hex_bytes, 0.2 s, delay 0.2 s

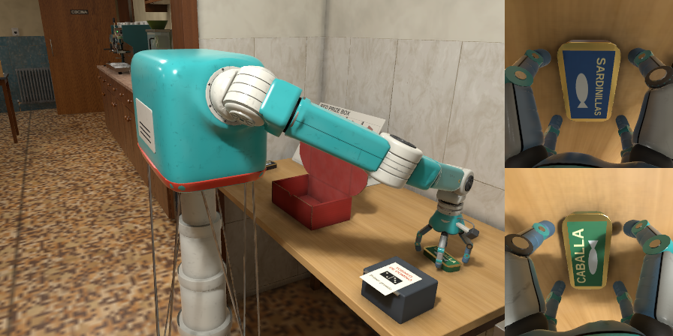R 507 582 939, 0 100 1, -86 0 51, 100, tips 0 -56 123, 57 0 123, 0 57 123, -55 0 123. L -50 583 1592, 0 100 -1, 12 1 99, 111, tips 0 62 123, 61 0 123, 0 -62 123, -63 0 124. Base. Camera 607, 0 34 94, 100 1 0

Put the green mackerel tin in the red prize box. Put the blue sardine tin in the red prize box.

8008008008008008004B58008108007E38008008007DC8008178008008008008008008008003608007EA8007DC8008008008247FF82580080B800800800
